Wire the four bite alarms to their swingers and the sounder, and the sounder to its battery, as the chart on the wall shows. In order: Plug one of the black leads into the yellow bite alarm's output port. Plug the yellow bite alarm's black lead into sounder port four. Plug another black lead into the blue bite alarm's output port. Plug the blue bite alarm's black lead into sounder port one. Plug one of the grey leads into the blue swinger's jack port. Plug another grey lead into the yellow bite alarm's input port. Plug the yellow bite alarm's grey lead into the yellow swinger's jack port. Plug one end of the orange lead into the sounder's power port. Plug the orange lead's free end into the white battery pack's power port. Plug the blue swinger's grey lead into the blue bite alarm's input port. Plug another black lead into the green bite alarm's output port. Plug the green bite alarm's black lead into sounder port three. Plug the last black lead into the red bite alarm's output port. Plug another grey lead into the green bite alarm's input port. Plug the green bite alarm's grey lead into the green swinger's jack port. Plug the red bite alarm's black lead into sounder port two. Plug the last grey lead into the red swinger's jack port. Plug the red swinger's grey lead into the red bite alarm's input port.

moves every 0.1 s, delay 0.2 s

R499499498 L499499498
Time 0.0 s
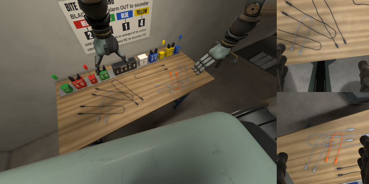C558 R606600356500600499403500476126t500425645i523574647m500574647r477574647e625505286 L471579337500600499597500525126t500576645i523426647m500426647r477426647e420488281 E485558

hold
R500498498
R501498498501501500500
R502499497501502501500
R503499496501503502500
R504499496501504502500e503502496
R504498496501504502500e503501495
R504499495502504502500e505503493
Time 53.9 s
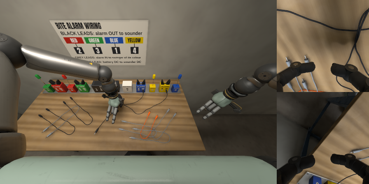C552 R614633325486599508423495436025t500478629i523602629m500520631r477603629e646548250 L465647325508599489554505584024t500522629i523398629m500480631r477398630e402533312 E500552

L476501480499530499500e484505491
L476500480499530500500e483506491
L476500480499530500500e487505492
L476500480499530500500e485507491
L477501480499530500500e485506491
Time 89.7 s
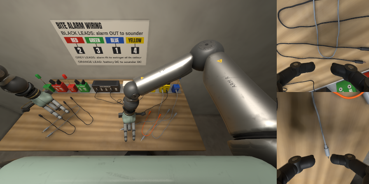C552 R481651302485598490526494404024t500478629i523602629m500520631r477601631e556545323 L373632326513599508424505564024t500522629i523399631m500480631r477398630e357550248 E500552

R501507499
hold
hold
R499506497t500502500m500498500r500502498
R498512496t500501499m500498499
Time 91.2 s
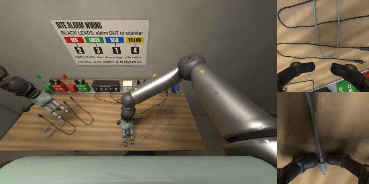C552 R479664300485598490529495404009t500485629i523600631m500511630r477601630e552554323 L373632326513599508424505564024t500522629i523399631m500480631r477398630e357550248 E500552

Rt500504500m500495500
Rt500502499i500502498m500495497r500501499
Rt500507495i500499501m500486490r500498502
Rt500512491i500496503m500479483r500495504
Rt500513491i500493505m500480485r500492506
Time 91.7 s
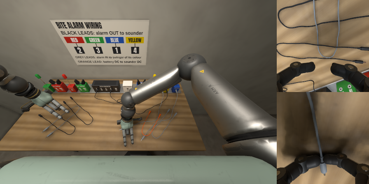C552 R479664300485598490529495404002t500487629i523600631m500507631r477601631e552554323 L373632326513599508424505564024t500522629i523399631m500480631r477398630e357550248 E500552

Rt500509495i500493505m500485491r500493506
Rr500493505
Rt500510495i500493505m500483489r500493504
Rt500512493m500481486r500493504
Rt500514492m500479484r500494504
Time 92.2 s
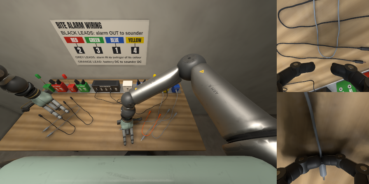C552 R479664300485598490529494404000t500489628i523596634m500505630r477591638e552554323 L373632326513599508424505564024t500522629i523399631m500480631r477398630e357550248 E500552

Rt500514491m500478483r500493504
Rt500514491i500493505
Rt500514491r500497501
Rr500497501
Ri500493504r500496502
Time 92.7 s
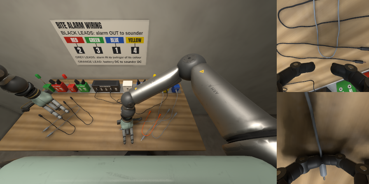C552 R479664300485598489529494404000t500489628i523595636m500506630r477584643e552554323 L373632326513599508424505564024t500522629i523399631m500480631r477398630e357550248 E500552

Rr500495503
R501499500
R501489500501500501500
R501477500i500493504m500477482r500498501
R502461500501501500500t500513492i500493504m500479484r500499500e505473500
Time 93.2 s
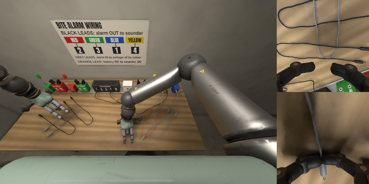C552 R479662300485598489529494404000t500489628i523590638m500506630r477580645e553553323 L373632326513599508424505564024t500522629i523399631m500480631r477398630e357550248 E500552

R506453503500504499500t500510494i500493504m500483489r500499500e512466500
R516465514498514498500t500507496i500494503m500487492r500498501e520476499
R525485525497524497500i500494503
R530497530496529496500r500499500
R530501530495528496500t500507496i500497502m500488493
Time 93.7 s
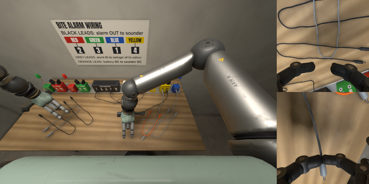C552 R485645307486599491508492401000t500489629i523581643m500506631r477578645e563541323 L373632326514599508424505564024t500522629i523399631m500480631r477398630e357550249 E500552

R529502530495528497500
R529501529495528498500
R530501530495528498500
R531501531495529498500
R530501531495529499500e525504494
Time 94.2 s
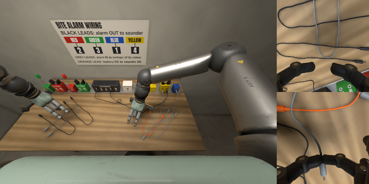C552 R501646324485598489456483412000t500489629i523578645m500506631r477577645e579544321 L373632326513599508424505564024t500522629i523399631m500480631r477398630e357550248 E500552

R530501530494528500500e523505493
R530502530494528501500e523507492
R531502530495528501500
R530500530495528502500
R529500529495527503500
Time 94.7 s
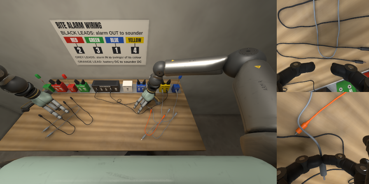C552 R517647341479597487417475450000t500489629i523578645m500506631r477578645e594547317 L373632326513599508424505564024t500522629i523399631m500480631r477398630e357550248 E500552

R529503528496526503500
R527505528497524502500
R519509525498517502500
R510513521499510501500t500508495m500487491
R505516517t500507496m500488492
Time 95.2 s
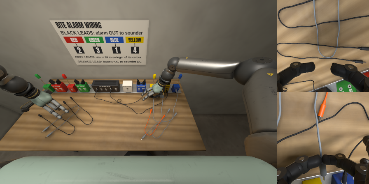C552 R530650356470595492405469493000t500489629i523578645m500506631r477578645e602552313 L372632326513599508424505564024t500522629i523399631m500480631r477398630e356550248 E500552

R502514513501501500500
R501508507
hold
Rt500509495m500486491
Rt500510494m500483489
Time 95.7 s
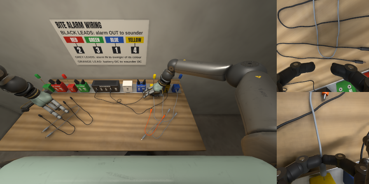C552 R532656362469595493405469497000t500489629i523578645m500506631r477578645e599556314 L372632326513599508424505564024t500522629i523399631m500480631r477398630e357550248 E500552

R500499500500501500500t500511493m500482487
R500495503500503500500t500508496i500499500m500487492r500498501
R501492505501504500500t500508495m500487491r500499501
R501495506501503500500t500508496m500488492e496496502
R501501505
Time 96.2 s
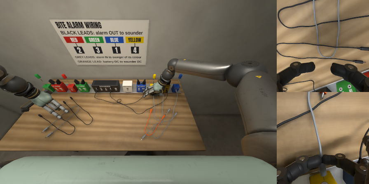C552 R532654364469595495405469500000t500489629i523577645m500506631r477577645e599556314 L372632326513599508424505564024t500522629i523399631m500480631r477398630e357550248 E500552

R501502506
R502500506i500501500
R502496507501499500500t500508495m500486491
R501494508502498500500t500510494m500484489
R501494510504499500500t500512493m500482487
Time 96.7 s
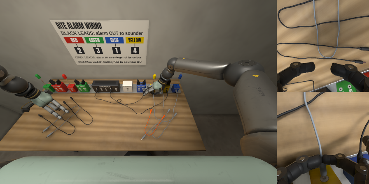C552 R532655367469595495405469501000t500489629i523578645m500506631r477577646e597555316 L372632326513599508424505564024t500522629i523399631m500480631r477398630e357550248 E500552

R502496511506500500500t500513491m500479484r500500499
R502496512508501500500t500515489m500477482
R502496511509503501500t500516488m500475480
Rr500501500
R502494509
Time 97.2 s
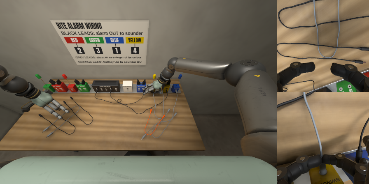C552 R532655370469595503405469498000t500489630i523578645m500506632r477577645e600556315 L372632326513599508424505564024t500522629i523399631m500480631r477398630e357550249 E500552

R501496503501499500500
R500498497499498500500
R500498496
R500498496
hold
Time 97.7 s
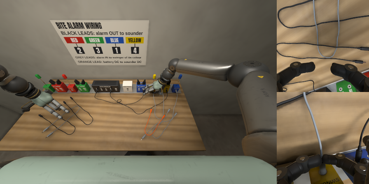C552 R532655369469595503405469497000t500489630i523578645m500506632r477578645e600555313 L372633326513599508424505564024t500522629i523399631m500480631r477398630e357550248 E500552

hold
hold
hold
Rt500510492i500506497m500483486r500506497
R500499497t500499497i500515491m500500495r500515491
Rt500490499i500519489m500513498r500519489
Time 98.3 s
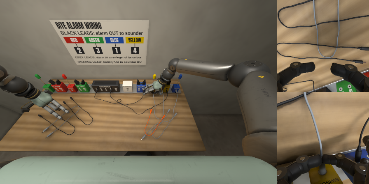C552 R532654369469595503405469497000t500489630i523578645m500506632r477578645e600555313 L372632326513599508424505564024t500522629i523399631m500480631r477398630e357550247 E500552

Rt500489499i500516489m500515499r500516489
Rt500490501i500512491m500514502r500512491
Rt500495500i500505496m500506501
Rr500504496
Ri500503497r500503497
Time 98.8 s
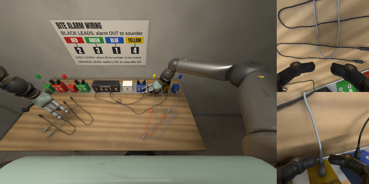C552 R531654369469595503405469497023t500479629i523599633m500520630r477599633e600555314 L372632326513599508424505564024t500522629i523399631m500480631r477398630e357550248 E500552

hold
Rr500503498
hold
R501497498r500503497
R501491495
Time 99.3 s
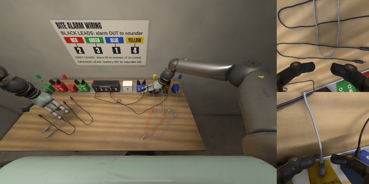C552 R531654369469595503405469497025t500478628i523602629m500520630r477600631e600556314 L372632326513599508424505564024t500522629i523399631m500480631r477398630e357550248 E500552

R501484489
R501479478
R501477468e519486490
R500482460
R500489457
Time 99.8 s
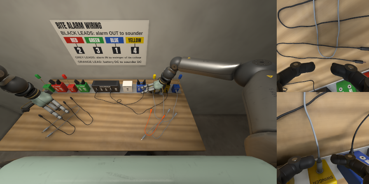C552 R532647362469595503405469497025t500478628i523603629m500520630r477603629e607551310 L372632326514599508424505564024t500522629i523399631m500480631r477398630e357550248 E500552

R500494464
R501497476
R501499487
hold
hold
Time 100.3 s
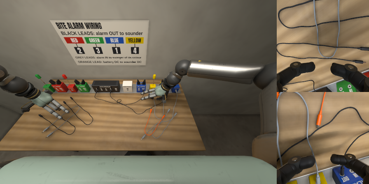C552 R531643345469595504405469497025t500478628i523603629m500520630r477603629e615550305 L372633326513599508424505564024t500522629i523399631m500480631r477398630e357550248 E500552

hold
hold
B500506500
B500516500
B500527499
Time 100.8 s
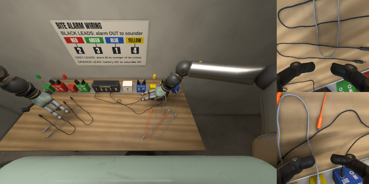C552 R531643345469595503405469497025t500478628i523603629m500520630r477603629e614550305 L372632326513599508424505564024t500522629i523399631m500480631r477398630e356550248 E500552

B500537499
B500546499
L497501499 B501552499
B501557499
B500560499
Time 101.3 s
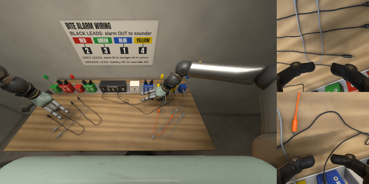C552 R531643345469595503405469497025t500478628i523603629m500520630r477603629e614550305 L372633326513599508424505564024t500522629i523399631m500480631r477398630e356550248 E500552

B500560499
B500559499
B500557499
B500551499
B501543499
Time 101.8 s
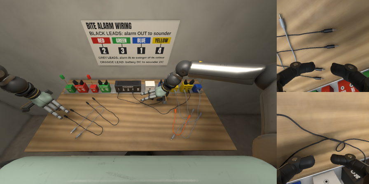C552 R532643345469595503405469497025t500478628i523603629m500520630r477603629e615550305 L372633326514599508424505564024t500522629i523399631m500480631r477398630e357550248 E500552

B501533500
B500523500
B500512500
hold
hold
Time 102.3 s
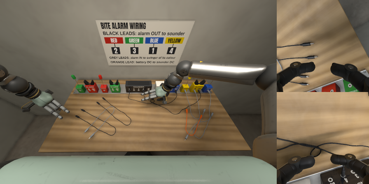C552 R533643345469595503405469497025t500478628i523603629m500520630r477603629e616550304 L373633326514599508424505564024t500522629i523399631m500480631r477398630e358550248 E500552

hold
hold
hold
hold
hold
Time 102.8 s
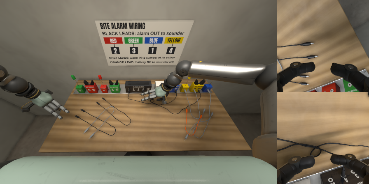C552 R531643345469595503405469497025t500478628i523603629m500520630r477603629e614550305 L372633326513599508424505564024t500522629i523399631m500480631r477398630e357550248 E500552

hold
hold
hold
R511500496501502499500
R524501493502504497500
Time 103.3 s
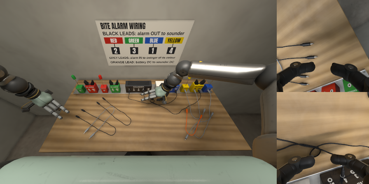C552 R531643345469595503405469497025t500478628i523603629m500520630r477603629e614550305 L372632326513599508424505564024t500522629i523399631m500480631r477398630e356550248 E500552

R541503489502507495500
R552504486502508494500
R556505485503509494500e529499468
R558505484503510493500e529497466
R557505485503509493500e525500466
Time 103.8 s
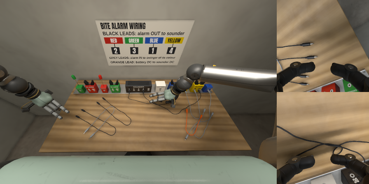C552 R554645340479597511403478508025t500478628i523603629m500520630r477603629e628550292 L372632326513599508424505564024t500522629i523399631m500480631r477398630e356550248 E500552

R558505485502509492500e522501465
R558506485502509492500e520501466
R554506487502509493500
R544510488501507494500
R531515491501505495500
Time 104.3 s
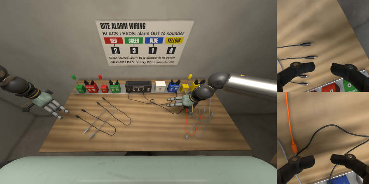C552 R585648332495598517403490524025t500478628i523603629m500520630r477603629e640551272 L372633326513599508424505564024t500522629i523399631m500480631r477398630e356550249 E500552

R518518496
R508518498500501499500
R502511498
R500503499
hold
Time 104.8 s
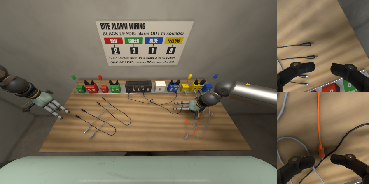C552 R595657330500598518404495528025t500478628i523603629m500520630r477603629e642553268 L372633326513599508424505564024t500522629i523399631m500480631r477398630e356550249 E500552

hold
R501506499t500503500m500497500
R501512499501501500500t500503499i500499501m500495498r500499501
R501514499t500501500i500500501m500499500r500500501
R501512499m500498499
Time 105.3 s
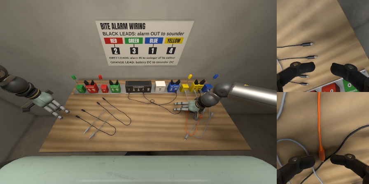C552 R595660330500598518404495529021t500479628i523602629m500518630r477603629e641554269 L372633326513599508424505564024t500522629i523399631m500480631r477398630e356550249 E500552

R501511499t500505498i500496503m500492497r500496503
R500509499t500500501i500499500m500500501r500499500
R500506499t500503501i500502498m500498502r500502498
Rt500503501m500498502
R500500499500500500500t500504501m500496501
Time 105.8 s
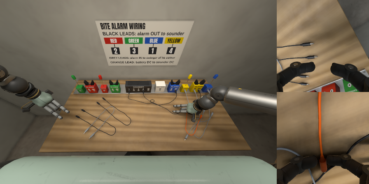C552 R595665330500598519404495529015t500481628i523598633m500515630r477598633e641556270 L372633326513599508424505564024t500522629i523399631m500480631r477398630e356550249 E500552

Rt500504500m500495500
Rt500504500m500495500
Rt500504500m500495500
Rt500504500m500495500
Rt500504500m500497500
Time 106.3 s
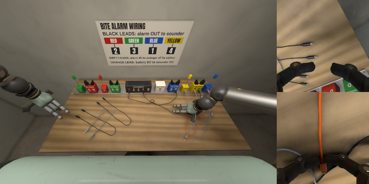C552 R595665330500598519404495529004t500486629i523600632m500508631r477600631e641556270 L372633326513599508424505564024t500522629i523399631m500480631r477398630e356550249 E500552

Rt500503498i500502498m500493496r500502498
Rt500509494i500499501m500484489r500499501
Rt500514490i500496503m500477482r500496503
Ri500494505m500477482r500494505
Rt500514491i500493505r500493505
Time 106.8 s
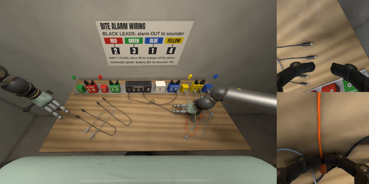C552 R595665330500598518404495529000t500489628i523598633m500505630r477598633e641556270 L372633326513599508424505564024t500522629i523399631m500480631r477398630e356550249 E500552

Rt500513492m500479485r500493505
Rt500510494i500494505m500483488r500494504
Rt500512493i500493505m500481486r500493504
Rt500513492m500479484
R501498499t500515490m500477482r500495503
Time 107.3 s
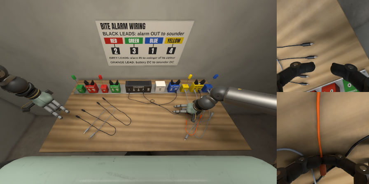C552 R595665330500598519405494529000t500489628i523595636m500505630r477589640e641556270 L372633326513599508424505564024t500522629i523399631m500480631r477398630e356550249 E500552

R501490499r500494503
R500479500i500494504
R498464500t500512493i500495503m500481486r500496502e502487497
R493456501499499500500t500508495i500495503m500486491r500495502e500484501
R476465508498496500500t500508496m500487492
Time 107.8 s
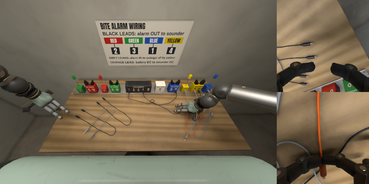C552 R594656330500598519405494529000t500489628i523588641m500505631r477581644e642553268 L372633326513599508424505564024t500522629i523399631m500480631r477398630e356550249 E500552

R459483515497494500500t500509495m500484490
R449495520496493500500i500498501m500485490
R448501521495493500500t500507496m500488492e465497555
R447501520496493501500e462497550
R447501518496493501500e460497546
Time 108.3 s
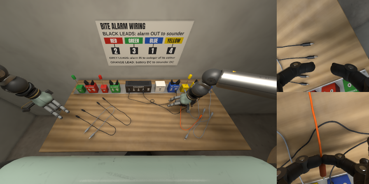C552 R573647338498599513402496519000t500489629i523583643m500505631r477577645e631550288 L372633326513599508424505564024t500522629i523399631m500480631r477398630e357550249 E500552

R448501518496493501500i500499500e457500542
R448500520497493501500e454501538
R448502520497492500500e451504535
R448502520496492500500i500498501r500501500e448503533
R452504520496494500500e448503527
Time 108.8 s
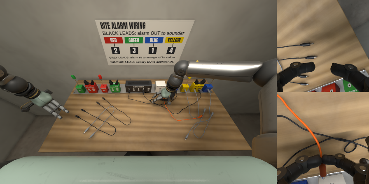C552 R543647349496600505400495506000t500489629i523582644m500505631r477577645e606548311 L372632326513599508424505564024t500522629i523399631m500480631r477398630e357550248 E500552

R458506520498494500500i500497501 Le500499503
R473509517499496500500
R485511516500498501500t500508495m500486491
R495515513t500510494i500499500m500484489
R499513513t500508496i500499501m500487492r500499500
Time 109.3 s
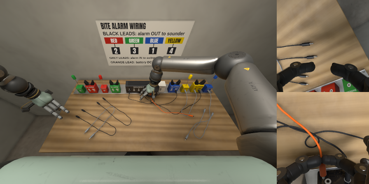C552 R524653359496600499400496498000t500489629i523578645m500505631r477578645e584552320 L373633326513599508424505564024t500522629i523399631m500480631r477398630e357550248 E500552

R501508507500500500500
hold
R500499499t500508495
hold
R501498500
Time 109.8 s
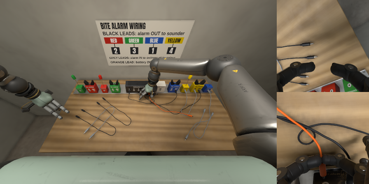C552 R523657363495600499400495497000t500489629i523578646m500505632r477577645e581554321 L373633326513599508424505564024t500522629i523399631m500480631r477398630e357550248 E500552

R500495504498500500500
R498492507497501501500
R499495507498501501500
R501501506
R501501505
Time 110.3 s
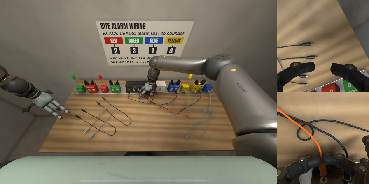C552 R523655365494600496400494499000t500489629i523578646m500505632r477577645e578553322 L373633326513599508424505564024t500522629i523399631m500480631r477398630e357550248 E500552

R501498506
R501495507501500500500t500509494i500500499m500486490
R501495507502499500500t500510493m500483488r500501500
R500495509504498500500t500512492m500481486
R501495511506499500500t500513491m500479484
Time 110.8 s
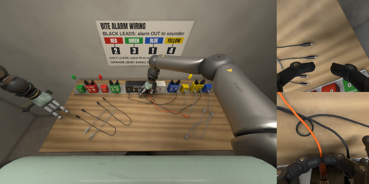C552 R523655368495600496400495498000t500489629i523577645m500505632r477577645e576554323 L372633326513599508424505564024t500522629i523399631m500480631r477398630e357550249 E500552

R501495512508500501500t500515490m500477482
R501496510509501501500t500516488m500475479
R502495510507501501500
R502495509
R501497504501500500500
